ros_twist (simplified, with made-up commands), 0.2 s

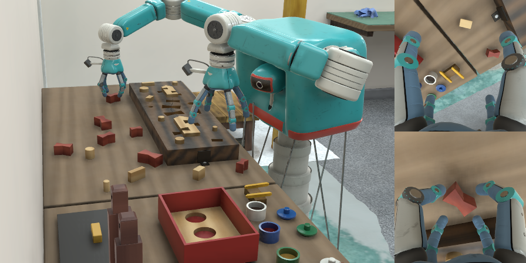R 495 -464 38, -1 0 -100, -92 -39 1, 60, tips 0 -36 123, 37 0 123, 0 37 123, -37 0 124. L 418 282 183, 0 0 -100, 0 -100 0, 126, tips 0 73 123, 73 0 123, 0 -73 123, -73 0 123. Base. Camera 938 1355 599, -37 -86 -36, -92 39 3

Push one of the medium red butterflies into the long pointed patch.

right_twist: {linear: {x: 0.002, y: 0.000, z: -0.033}, angular: {x: 0.00, y: 0.00, z: 0.00}}
right_gripper: {position: 0.050}
right_thumb: {thumb_x: 0.000, thumb_y: 0.021, thumb_z: 0.000}
right_index: {index_x: -0.014, index_y: 0.000, index_z: 0.000}
right_middle: {middle_x: 0.000, middle_y: -0.014, middle_z: 0.000}
right_ring: {ring_x: 0.019, ring_y: 0.000, ring_z: 0.000}
left_twist: {linear: {x: 0.000, y: 0.000, z: 0.000}, angular: {x: 0.00, y: 0.00, z: 0.00}}
left_gripper: {position: 0.126}
left_thumb: {thumb_x: 0.000, thumb_y: 0.000, thumb_z: 0.000}
left_index: {index_x: 0.000, index_y: 0.000, index_z: 0.000}
left_middle: {middle_x: 0.000, middle_y: 0.000, middle_z: 0.000}
left_ring: {ring_x: 0.000, ring_y: 0.000, ring_z: 0.000}
cmd_vel: {linear: {x: 0.000, y: 0.000}, angular: {z: 0.00}}
